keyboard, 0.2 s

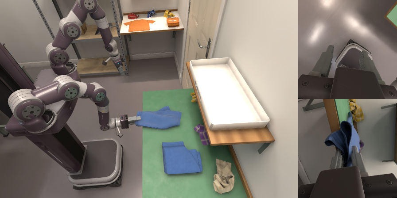R -128 887 640, 98 10 19, 10 -100 0, 21. L -261 738 980, 10 99 5, 45 0 -89, 59. Base. Camera 1653, -5 73 68, 100 7 0

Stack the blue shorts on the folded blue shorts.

R> r3 x10
